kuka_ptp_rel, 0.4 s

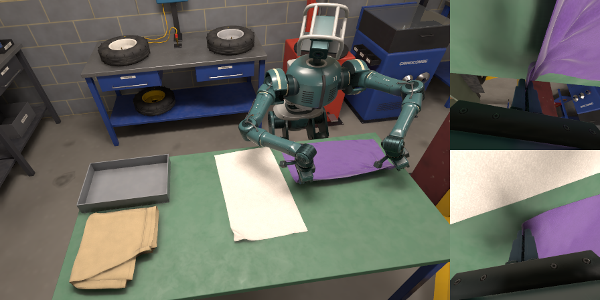R joints 78 38 -70 78 -91 104 133, 516 -213 861, -17 11 -98, -98 3 17, 2. L joints 105 20 -118 72 -86 102 -46, 529 232 876, -13 53 -84, -99 0 15, 3. Torso joints 287. Base. Camera 1264 -630 1823, -72 8 -69, 16 99 -5

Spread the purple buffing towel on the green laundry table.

R: PTP_REL {A1 0.00, A2 -0.28, A3 -0.09, A4 -0.55, A5 -0.08, A6 -0.01, A7 -0.27}
R: GRIP(4.7)
L: PTP_REL {A1 -0.23, A2 -0.21, A3 -0.04, A4 -0.57, A5 -0.03, A6 -0.06, A7 -0.35}
L: GRIP(1.4)
SET_base({forward -1.9, left -0.2, turn_left 0.02})
